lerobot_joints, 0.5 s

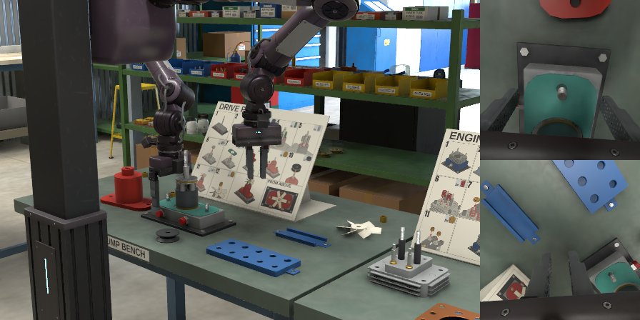R joints 83 58 -124 126 -57 -26 96, 285 -221 162, -1 0 -100, -83 56 1, 20. L joints 67 16 -128 102 -50 -30 82, 257 59 52, 0 0 -100, 100 -1 0, 100. Torso joints 919. Base. Camera -908 -1270 574, 71 66 -23, 68 -74 -1
{"right_j1.pos": 82.6, "right_j2.pos": 57.9, "right_j3.pos": -124.3, "right_j4.pos": 126.0, "right_j5.pos": -57.4, "right_j6.pos": -25.7, "right_j7.pos": 95.8, "right_grip.pos": 18, "left_j1.pos": 67.5, "left_j2.pos": 15.8, "left_j3.pos": -127.9, "left_j4.pos": 101.9, "left_j5.pos": -49.7, "left_j6.pos": -29.7, "left_j7.pos": 82.0, "left_grip.pos": 91, "t1.pos": 919.4, "forward.pos": 0.0, "left.pos": 0.0, "turn_left.pos": 0.0}

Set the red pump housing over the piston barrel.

{"right_j1.pos": 82.6, "right_j2.pos": 57.9, "right_j3.pos": -124.3, "right_j4.pos": 126.0, "right_j5.pos": -57.4, "right_j6.pos": -25.8, "right_j7.pos": 95.9, "right_grip.pos": 18, "left_j1.pos": 68.9, "left_j2.pos": 17.4, "left_j3.pos": -127.4, "left_j4.pos": 104.6, "left_j5.pos": -50.9, "left_j6.pos": -29.8, "left_j7.pos": 82.8, "left_grip.pos": 91, "t1.pos": 919.4, "forward.pos": 0.1, "left.pos": 0.1, "turn_left.pos": 0.0}
